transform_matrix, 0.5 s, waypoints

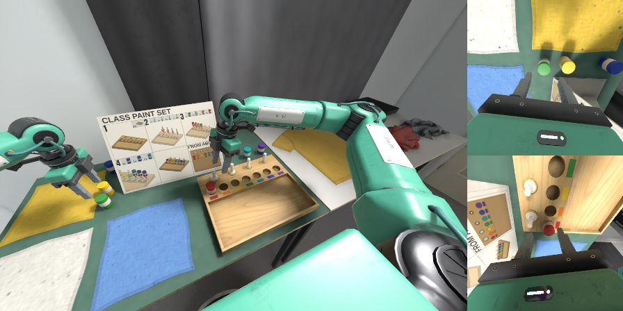R 514 -141 135, -5 24 -97, -96 -27 -2, 50. L 604 275 111, 1 -1 -100, 98 -17 1, 56. Base. Camera 133 -32 529, 69 -29 -66, -39 -92 0
right matrix: 0.263 -0.963 -0.053 0.514 -0.932 -0.268 0.245 -0.141 -0.250 -0.015 -0.968 0.135; gripper: 0.050
left matrix: 0.172 0.985 0.009 0.604 0.985 -0.172 -0.007 0.275 -0.006 0.010 -1.000 0.111; gripper: 0.056
base: 0.000 0.000 0.000

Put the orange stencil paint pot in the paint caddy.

right matrix: 0.109 -0.994 -0.018 0.584 -0.955 -0.110 0.275 -0.261 -0.276 -0.012 -0.961 0.142; gripper: 0.052
left matrix: 0.174 0.985 0.009 0.604 0.985 -0.174 -0.007 0.274 -0.005 0.010 -1.000 0.111
